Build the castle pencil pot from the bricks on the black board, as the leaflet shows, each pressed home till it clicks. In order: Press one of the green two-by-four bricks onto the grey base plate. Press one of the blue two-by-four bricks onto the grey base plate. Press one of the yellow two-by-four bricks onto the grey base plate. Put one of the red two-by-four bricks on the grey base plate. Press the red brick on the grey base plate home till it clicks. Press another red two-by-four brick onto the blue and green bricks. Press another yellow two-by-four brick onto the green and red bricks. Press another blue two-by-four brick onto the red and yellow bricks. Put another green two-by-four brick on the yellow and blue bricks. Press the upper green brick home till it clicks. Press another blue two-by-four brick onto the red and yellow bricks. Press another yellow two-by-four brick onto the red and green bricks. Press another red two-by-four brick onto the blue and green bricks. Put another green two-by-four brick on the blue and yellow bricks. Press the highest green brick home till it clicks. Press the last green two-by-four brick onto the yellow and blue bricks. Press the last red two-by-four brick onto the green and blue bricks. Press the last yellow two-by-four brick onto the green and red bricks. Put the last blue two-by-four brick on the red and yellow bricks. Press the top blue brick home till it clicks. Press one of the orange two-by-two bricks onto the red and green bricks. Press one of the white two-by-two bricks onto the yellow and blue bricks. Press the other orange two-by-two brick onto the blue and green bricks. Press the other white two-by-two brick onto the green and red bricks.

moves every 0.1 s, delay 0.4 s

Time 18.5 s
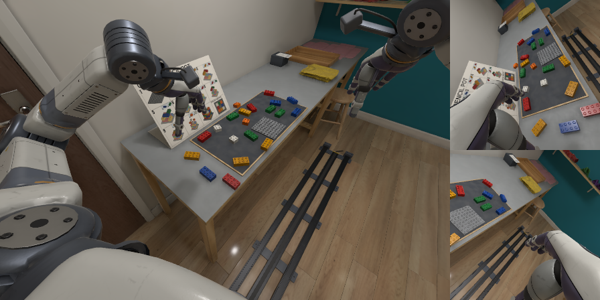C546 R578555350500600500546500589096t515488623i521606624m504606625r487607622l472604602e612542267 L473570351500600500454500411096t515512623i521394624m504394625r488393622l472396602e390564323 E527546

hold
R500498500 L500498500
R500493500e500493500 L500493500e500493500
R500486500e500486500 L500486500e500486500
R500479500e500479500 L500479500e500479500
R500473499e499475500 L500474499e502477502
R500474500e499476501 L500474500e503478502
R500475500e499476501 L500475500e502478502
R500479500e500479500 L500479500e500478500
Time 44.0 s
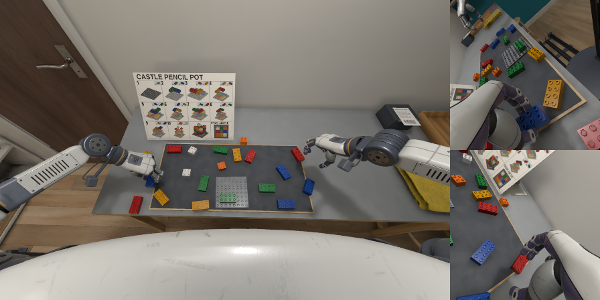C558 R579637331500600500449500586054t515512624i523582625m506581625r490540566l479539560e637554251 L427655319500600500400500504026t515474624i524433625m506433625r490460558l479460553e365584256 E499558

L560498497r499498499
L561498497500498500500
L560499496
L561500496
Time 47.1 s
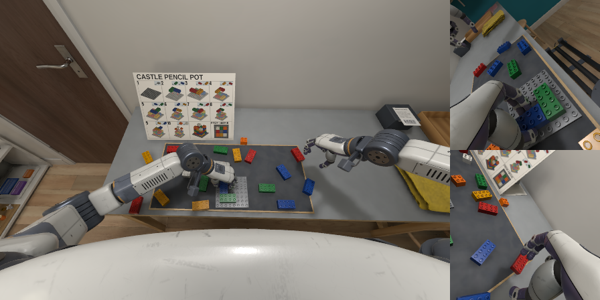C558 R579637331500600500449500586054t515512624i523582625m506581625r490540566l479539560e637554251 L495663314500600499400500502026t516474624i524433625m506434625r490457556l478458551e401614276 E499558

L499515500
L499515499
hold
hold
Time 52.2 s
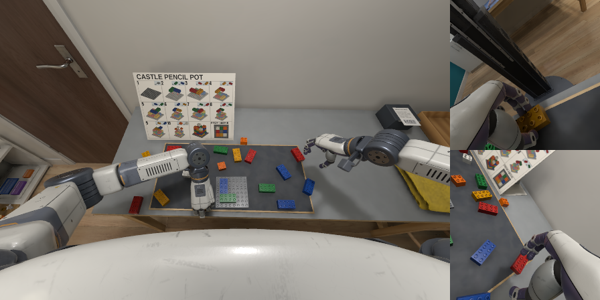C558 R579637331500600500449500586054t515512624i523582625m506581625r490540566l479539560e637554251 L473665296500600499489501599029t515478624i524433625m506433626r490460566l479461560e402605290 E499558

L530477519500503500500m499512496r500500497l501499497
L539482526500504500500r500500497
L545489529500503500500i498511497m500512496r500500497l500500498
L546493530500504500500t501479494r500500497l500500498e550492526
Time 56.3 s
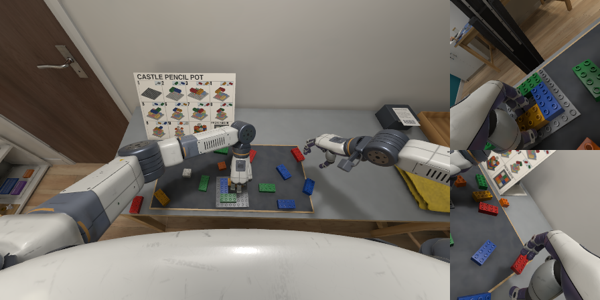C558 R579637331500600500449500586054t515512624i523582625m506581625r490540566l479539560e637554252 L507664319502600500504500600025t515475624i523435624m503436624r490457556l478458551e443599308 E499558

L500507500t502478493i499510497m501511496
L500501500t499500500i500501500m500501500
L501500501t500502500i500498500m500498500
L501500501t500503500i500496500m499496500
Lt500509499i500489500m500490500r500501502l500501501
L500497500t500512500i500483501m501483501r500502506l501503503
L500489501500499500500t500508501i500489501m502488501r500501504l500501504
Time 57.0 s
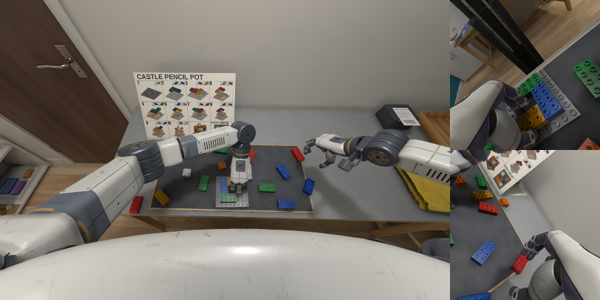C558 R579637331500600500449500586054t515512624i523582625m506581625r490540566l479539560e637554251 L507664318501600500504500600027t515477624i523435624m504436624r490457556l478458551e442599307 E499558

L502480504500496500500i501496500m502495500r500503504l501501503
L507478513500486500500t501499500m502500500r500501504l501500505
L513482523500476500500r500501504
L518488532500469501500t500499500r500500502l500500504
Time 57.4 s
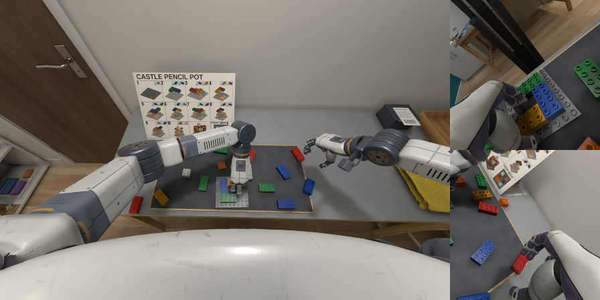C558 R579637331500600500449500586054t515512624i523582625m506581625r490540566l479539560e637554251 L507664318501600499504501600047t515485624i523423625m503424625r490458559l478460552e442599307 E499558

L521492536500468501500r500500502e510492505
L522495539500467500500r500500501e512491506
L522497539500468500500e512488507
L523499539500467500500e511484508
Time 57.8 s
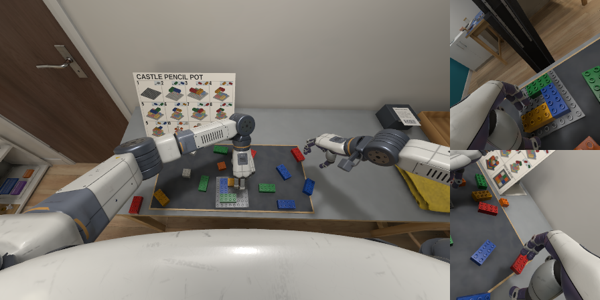C558 R579637331500600500449500586054t515512624i523582625m506581625r490540566l479539560e637554251 L509657322501600500487500599054t515488624i524419625m506419625r490460564l479461558e441597308 E499558

L522501537501468500500e510480511
L520504534501469500500e508481510
L516506530501472500500e507485507
L512509521501479500500e506493503
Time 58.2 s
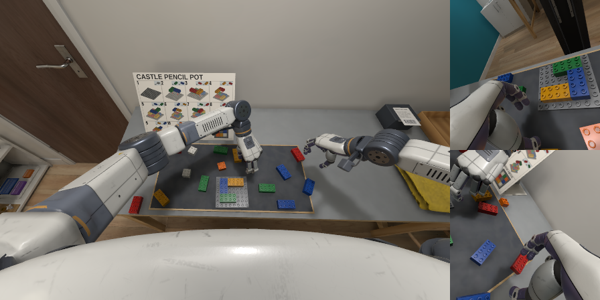C558 R579637331500600500449500586054t515512624i523582625m506581625r490540566l479539560e637554251 L517654336500600499447501585054t515488625i524419625m506419625r490460566l478461560e446594310 E499558

L507509513501486500500
L503507506501493500500
hold
hold
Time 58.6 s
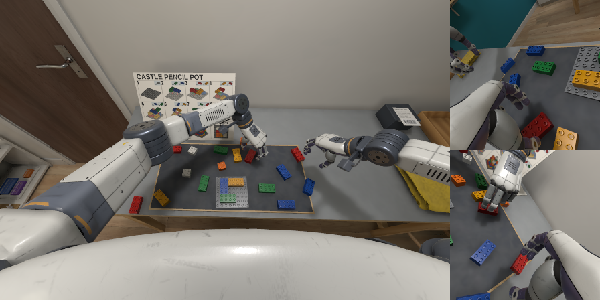C558 R579637331500600500449500586054t515512624i523582625m506581625r490540566l479539560e637554251 L525655349500600499418500557054t515488625i524419625m506419625r490460566l478461560e450587314 E499558

hold
L499508500t500495500i500505500m500505500
L499515500
L499518499i500505500m500505500
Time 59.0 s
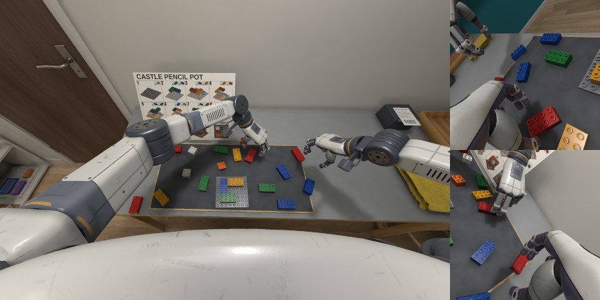C558 R579637331500600500449500586054t515512624i523582625m506581625r490540566l479539560e637554251 L527657353500600500411500546054t515488625i524419625m506419625r490460566l478461560e451587314 E499558

L500515499t500496500i500505500m500505500
L500511500t500496500i500505500m500505500
L500507500t500496500i500504500m500505500
L500504500t500496500i500504500m500505500
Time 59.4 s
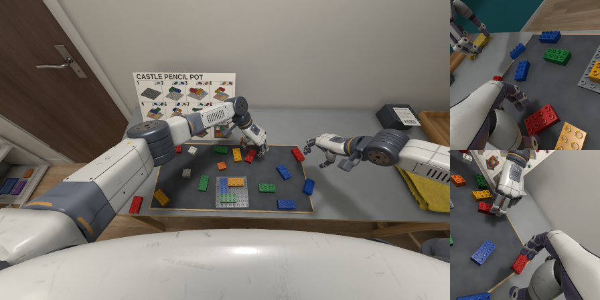C558 R579637331500600500449500586054t515512624i523582625m506581625r490540566l479539560e637554251 L527660353500600500411500546047t515484625i524422625m506423625r490460566l478461560e452588313 E499558

Lt500495500i500504500m500504500
Lt500495500i500504500m500505500
Lt500495500i500504500m500505500
Lt500500499i500505500m500499500
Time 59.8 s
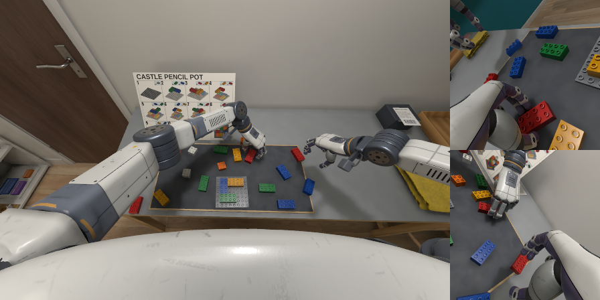C558 R579637331500600500449500586054t515512624i523582625m506581625r490540566l479539560e637554251 L527664353500600500411500546036t515480625i524428625m506429625r490460566l478461560e455589312 E499558

Lt500494499i499502500m500502499
Lt501484496i499505498m500506497r500500498l501500498
L500499501t502476493i498508497m500510496r500500497
L500492500t502476493i499510497m499511496r500500497l501500497
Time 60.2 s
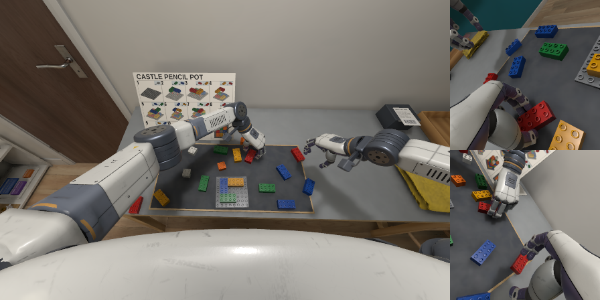C558 R579637331500600500449500586054t515512624i523582625m506581625r490540566l479539560e637554251 L527665353500600500411500546029t515477625i524433625m506433626r490460566l478461560e455590312 E499558

L500484499i499511497r500500497
L496477490500496500500r500500497l501500498
L493474478500492500500r500500497l500500498e449496506
L487478464500488500500r500500497l500500498e436498502
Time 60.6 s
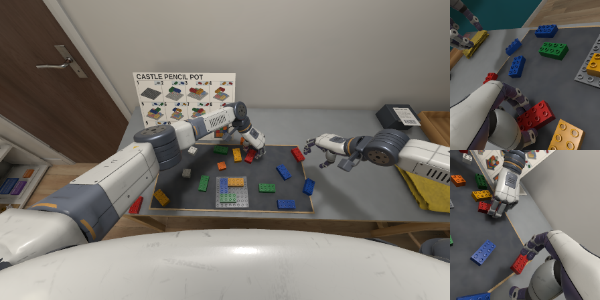C558 R579637331500600500449500586054t515512624i523582625m506581625r490540566l479539560e637554251 L527665353500600500411500546026t515474624i524433625m507433625r490460564l479461558e455589312 E499558

L484483453500486499500e437498498
L482490445499484499500r500499497l500499498e440500493
L483493442499484499500
L482497441499483500500
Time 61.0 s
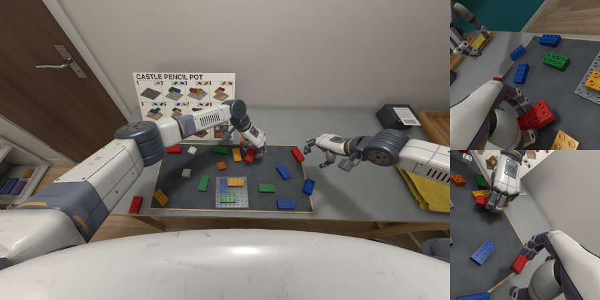C558 R579637330500600500449500586054t515512624i523582625m506581625r490540566l479539560e637554251 L525656348499600501408499540026t515474624i524433625m506433625r490460560l479461555e444588314 E499558

L482500441499483500500r499499499l500499498
L484504449499484500500
L489508461499487500500
L494510478499492500500i498511497r500498499
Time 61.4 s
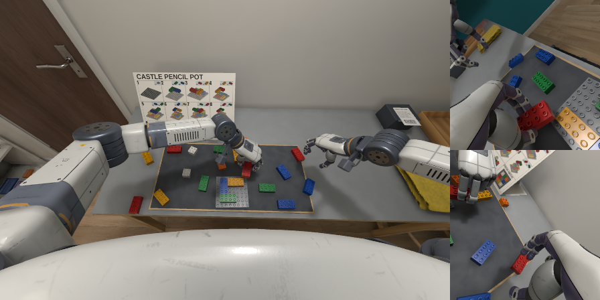C558 R579637330500600500449500586054t515512624i523582625m506581625r490540566l479539560e637554251 L518652328500600501402500520026t515474624i524433625m506433625r490459557l479460553e421587312 E499558

L498510490
L499506499
hold
hold
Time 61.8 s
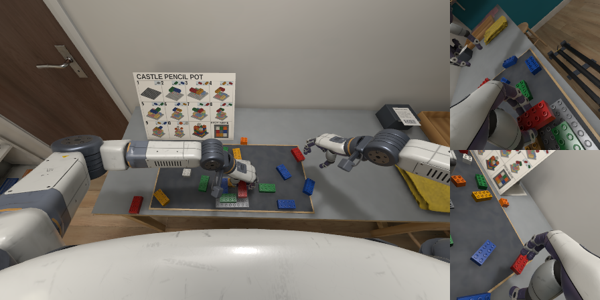C558 R579637331500600500449500586054t515512624i523582625m506581625r490540566l479539560e637554251 L513654310500600500400500501026t515474624i524433625m506433625r490459557l478459551e409591306 E499558

L500500500
hold
hold
L500509500500501499500
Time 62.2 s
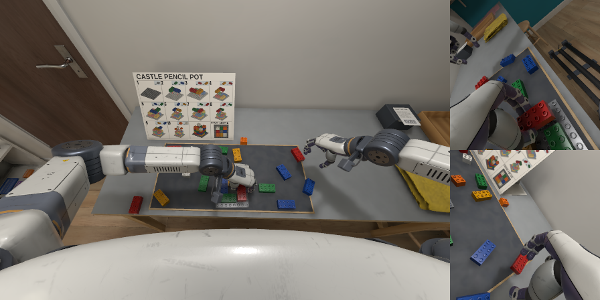C558 R579637331500600500449500586054t515512624i523582625m506581625r490540566l479539560e637554251 L512656309500600500400500499026t515474624i523433625m506433625r490457556l478459551e408593303 E499558

L499516500
L498517501499501499500
L498511502
L498506503500500500500
L499504501
L500503501
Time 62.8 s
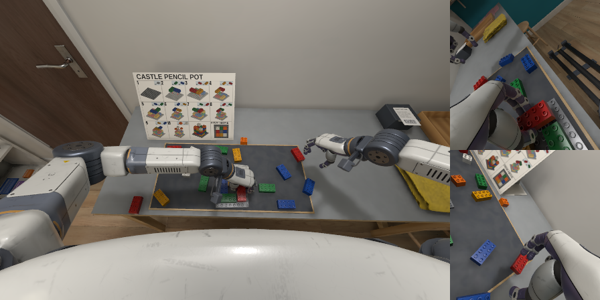C558 R579637331500600500449500586054t515512624i523582625m506581625r490540566l479539560e637554251 L512659309500600500400500500026t515474624i523433625m506433625r490457556l478459551e408594303 E499558

L500504500
hold
hold
hold
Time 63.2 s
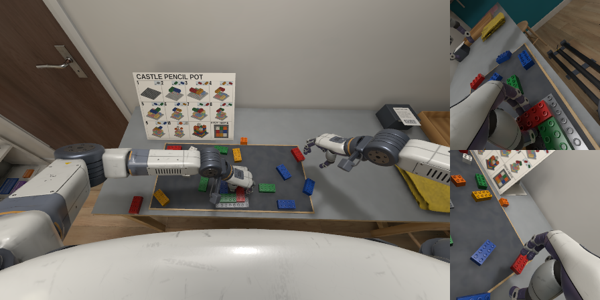C558 R579637331500600500449500586054t515512624i523582625m506581625r490540566l479539560e637554251 L511662309501600499400501501026t515474624i523433625m506433625r490457556l478459551e408595302 E499558

Lt500488497i500506498m500506498
L500502500t500499500i500500501m500501500
L500501500t500502500i500498500m500498500
Lt500504500i500496500m500496500
Lt500505500i500494500m500494500r500501502l500501501
L500498500m500495500r500503503l501503503
L500490500t500502500r500501505l501502505
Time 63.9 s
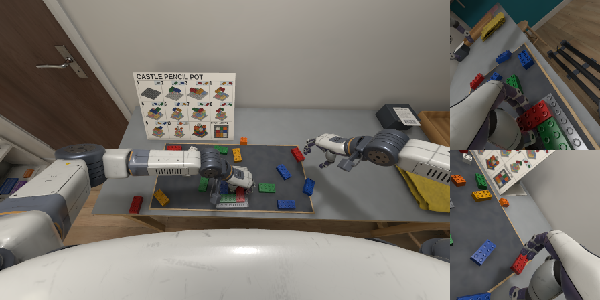C558 R579637331500600500449500586054t515512624i523582625m506581625r490540566l479539560e637554251 L512663310501600500400501501028t515476624i524432626m506433625r490457556l478459551e408595302 E499558

L501483500r500501503
L506485498m501500500r500500502
L512491495501499501500r500500502l500500502
L518498493r500500502
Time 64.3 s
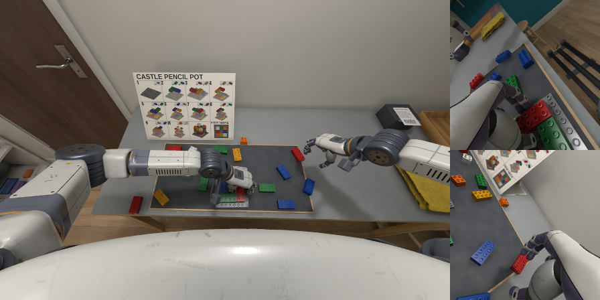C558 R579637330500600500449500586054t515512624i523582625m506581625r490540566l479539560e637554251 L511662309501600499400501501039t515481624i524426626m506427625r490459558l479461553e408596302 E499558

L518501493r500500502l500500502
L513505495r500500502
L505508498r500500502l501500502
L500513500r500500502
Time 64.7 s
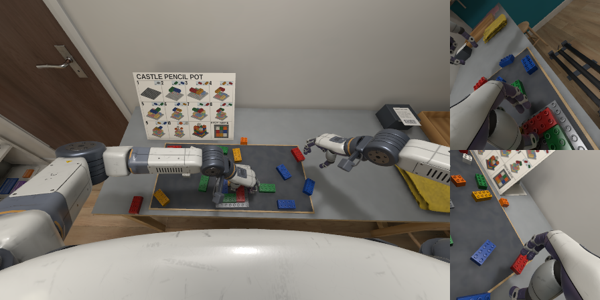C558 R579637331500600500449500586054t515512624i523582625m506581625r490540566l479539560e637554251 L514658309500600500400500500040t515481624i524426626m507426625r490459562l479461557e409594303 E499558

L499514500
L499517499t500499500r500501501
L499519499
L499518500t501498501
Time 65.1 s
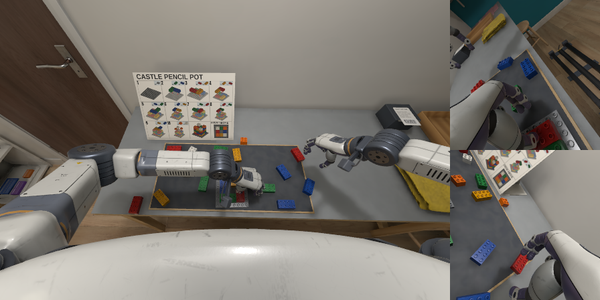C558 R579637331500600500449500586054t515512624i523582625m506581625r490540566l479539560e637554251 L518659307500600500400500500040t515481624i524426626m507426625r490459565l479461559e414597303 E499558

hold
Lt501495501
L496517500
L496511500t501494501
